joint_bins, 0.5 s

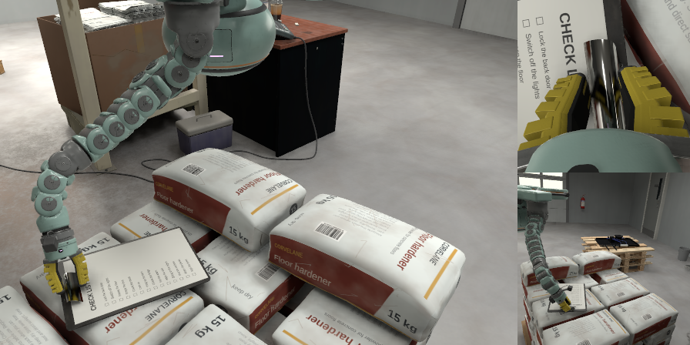R joints 68 19 -16 2 18 -21 95, 672 -194 694, 43 34 -84, 61 -79 0, 27. Torso joints 531. Camera 1286 340 1412, -84 -14 -52, -17 99 0

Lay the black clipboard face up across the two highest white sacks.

134 127 125 129 123 127 131 17 168
